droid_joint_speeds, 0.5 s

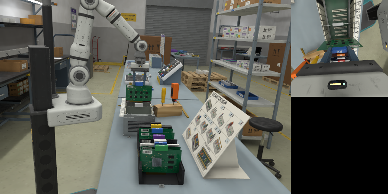R joints 12 3 130 0 46 -77, 407 -73 250, 0 0 -100, -91 42 0, 49. Torso joints 594. Base. Camera -250 -1379 549, 46 85 -26, 88 -46 5

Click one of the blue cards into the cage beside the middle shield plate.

[0.00, 0.05, 0.03, 0.00, -0.09, 0.00, 0.64, 0.000, 0.000, 0.000, 0.000]
